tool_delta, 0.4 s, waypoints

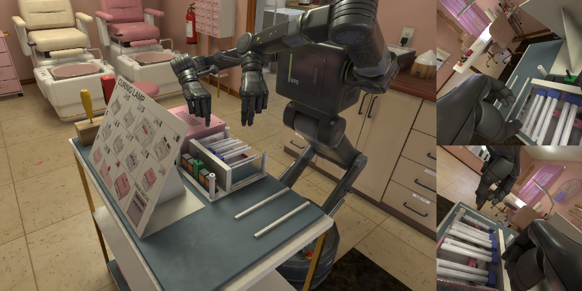R -29 419 810, 17 91 -39, 35 -42 -84, 0, tips 21 44 80, 18 48 125, 6 44 74, -10 40 66, -23 39 60. L 90 382 768, 0 99 -16, 0 16 99, 30, tips 15 -25 124, 24 -69 126, 7 -69 125, -10 -40 66, -21 -40 59. Base. Camera 577, 1 53 85, 100 -2 0

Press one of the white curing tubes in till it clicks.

R476557545499503494500t500500500i500501500m500500500r500500500l500500501 L483502497511501555501t499500500i500500500m500500500r500500500l500500500 B500500500
